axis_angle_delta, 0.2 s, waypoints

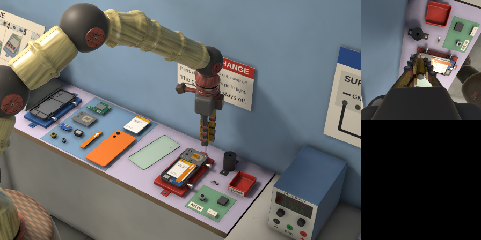R 686 -190 109, 2 1 -100, -93 -36 -2, 15. Camera -438 -1000 1280, 61 49 -62, 63 -78 0

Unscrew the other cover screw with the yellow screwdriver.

position: 0.0 0.0 0.0; rotation: 0.01 0.00 -1.00 30.0; gripper: 0.0
